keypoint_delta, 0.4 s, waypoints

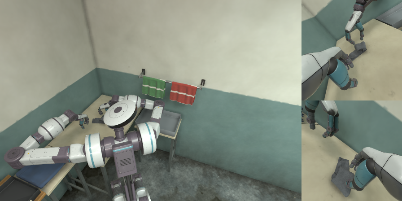R -497 1201 1369, -14 99 3, -96 -14 23, 45, tips 21 25 153, 30 91 155, 6 90 154. L -637 1172 1174, 0 100 0, -18 0 -98, 44, tips 22 -26 153, 30 -90 155, 6 -91 154. Base. Camera 2093, 0 59 80, 100 -1 0

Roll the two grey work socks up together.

R530523482475503505475486525t500500500i500501500m500501500 L500500500t499499500i500500500 B500500500
